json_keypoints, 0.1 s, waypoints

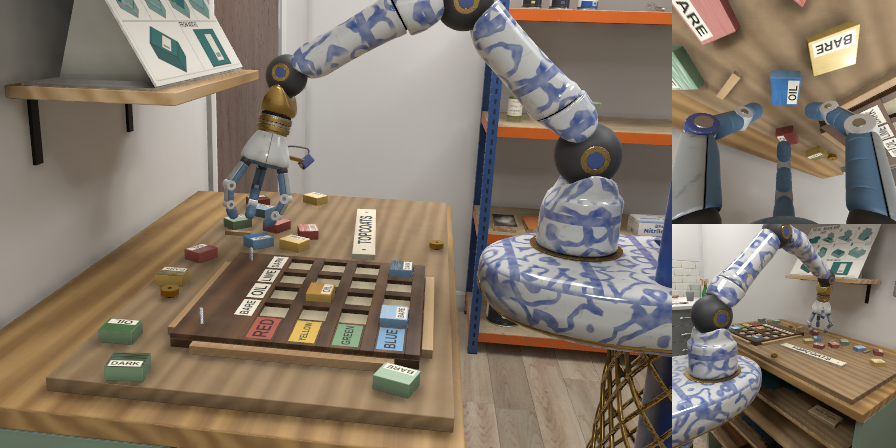R 639 75 79, 20 22 -95, -28 95 16, 54, tips 0 -35 146, 30 17 147, -30 17 147. Base. Camera 334 1241 418, 12 -95 -28, -99 -14 3
{"arm": {"points": [614.3, 48.6, 193.9, 649.1, 39.7, 73.5, 628.6, 110.1, 85.3], "thumb": [0.0, -35.4, 146.1], "index": [30.3, 17.4, 146.5], "middle": [-30.4, 17.4, 146.6]}, "base": [0.0, 0.0, 0.000]}

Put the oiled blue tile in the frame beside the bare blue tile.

{"arm": {"points": [614.8, 48.6, 191.4, 648.6, 38.8, 70.8, 628.6, 109.4, 82.4], "thumb": [0.0, -35.5, 146.1], "index": [29.8, 17.1, 146.5], "middle": [-30.1, 17.6, 146.5]}, "base": [0.1, -0.3, 0.000]}
